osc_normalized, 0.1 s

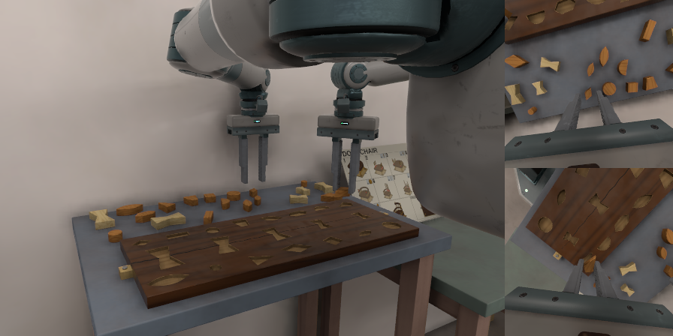R 547 -165 63, 0 0 -100, 83 56 0, 25. L 750 -27 52, -1 0 -100, 7 100 0, 39. Base. Camera -144 419 318, 87 -43 -23, -44 -90 0

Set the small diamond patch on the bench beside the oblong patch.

[0.000, 0.000, 0.000, 0.000, 0.000, 0.000, 0.78, 0.000, 0.000, 0.000, 0.000, 0.000, 0.000, 0.40, 0.000, 0.000, 0.000]
